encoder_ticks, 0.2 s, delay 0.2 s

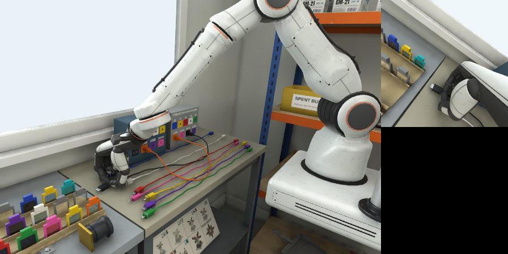R joints -36 37 106 -85 19 104, 615 362 -3, 0 8 -100, 100 7 1, 0, tips 25 54 154, 27 75 156, 9 62 94, -14 58 84, -30 58 75. Torso joints 486. Base. Camera 6 783 427, 56 -77 -30, -79 -60 6
1634,2466,3252,1081,2260,3235,0,25,54,154,27,75,156,9,62,94,-14,58,84,-30,58,75,486,0,0,2048

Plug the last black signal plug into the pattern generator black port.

1630,2424,3263,1172,2289,3149,0,26,59,152,28,71,154,9,63,89,-15,59,80,-30,59,73,486,0,0,2048
